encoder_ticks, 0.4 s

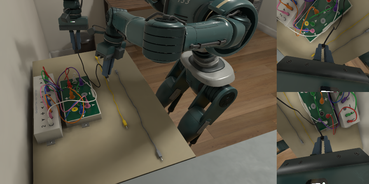R joints 98 44 -93 101 -83 81 -21, 485 -159 179, 9 16 -98, 97 -22 5, 10. L joints 104 24 -102 117 -97 78 39, 407 39 155, 26 -2 -96, -78 -59 -20, 10. Torso joints 368. Base. Camera 540 736 634, -27 -72 -64, -94 35 -1
3158,2551,994,3195,1098,2970,1810,10,3234,2322,887,3374,949,2940,2496,10,368,0,0,2048

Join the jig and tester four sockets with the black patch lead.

3092,2439,1035,3014,1129,2826,1762,0,3179,2294,896,3309,796,2835,2622,0,368,0,0,2048
